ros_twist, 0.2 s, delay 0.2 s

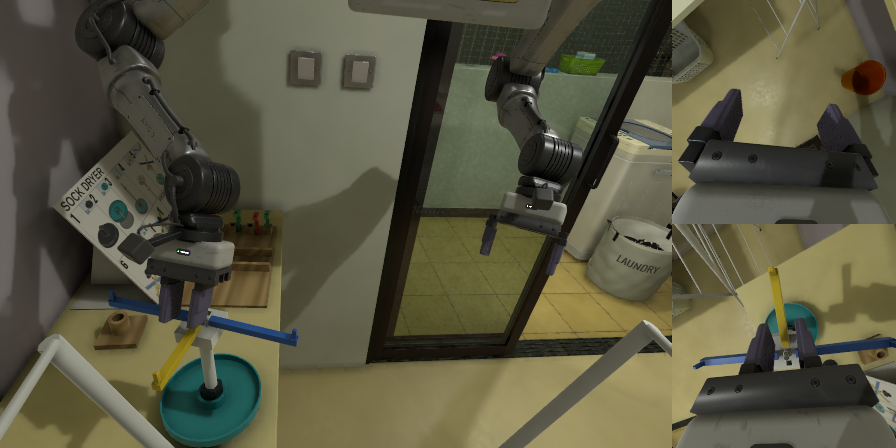R 443 -277 254, 50 0 -86, 2 -100 1, 28. L 196 198 274, 48 -12 -87, -42 -90 -11, 94. Base. Camera 777 -31 645, -84 -13 -53, -20 98 8

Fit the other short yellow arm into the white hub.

right_twist: {linear: {x: -0.201, y: -0.106, z: -0.011}, angular: {x: 0.04, y: 0.05, z: 0.00}}
right_gripper: {position: 0.028}
left_twist: {linear: {x: 0.000, y: 0.000, z: 0.000}, angular: {x: 0.00, y: 0.00, z: 0.00}}
left_gripper: {position: 0.094}
cmd_vel: {linear: {x: 0.000, y: 0.000}, angular: {z: 0.00}}
